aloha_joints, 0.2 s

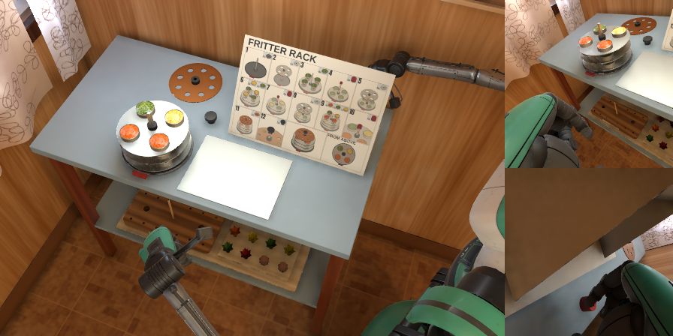R joints 87 57 -91 74 98 -34 -48, 666 -339 49, 34 -21 -92, 63 78 5, 20, tips 15 22 124, 15 71 126, 7 43 74, -10 40 66, -22 39 60. L joints 72 67 -46 79 95 -71 2, 584 384 204, -6 -33 -94, -99 17 0, 21, tips 14 -21 124, 15 -72 125, 6 -43 74, -10 -40 66, -22 -39 59. Torso joints 232. Base. Camera 141 619 1213, 39 -41 -83, -73 -68 -1
[1.258, 1.173, -0.795, 1.374, 1.665, -1.242, 0.036, 0.22, 0.014, -0.021, 0.124, 0.015, -0.072, 0.125, 0.006, -0.043, 0.074, -0.010, -0.040, 0.066, -0.022, -0.039, 0.059, 1.523, 1.001, -1.591, 1.283, 1.709, -0.593, -0.843, 0.21, 0.015, 0.022, 0.124, 0.015, 0.071, 0.126, 0.007, 0.043, 0.074, -0.010, 0.040, 0.066, -0.022, 0.039, 0.060, 0.232, 0.000, 0.000, 0.000]

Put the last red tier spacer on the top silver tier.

[1.259, 1.173, -0.794, 1.374, 1.666, -1.243, 0.036, 0.23, 0.014, -0.021, 0.124, 0.015, -0.072, 0.125, 0.006, -0.044, 0.073, -0.010, -0.039, 0.065, -0.021, -0.039, 0.059, 1.525, 0.886, -1.583, 1.132, 1.753, -0.603, -0.904, 0.21, 0.015, 0.022, 0.124, 0.015, 0.072, 0.126, 0.007, 0.043, 0.074, -0.010, 0.040, 0.066, -0.021, 0.039, 0.060, 0.231, 0.000, 0.000, 0.000]
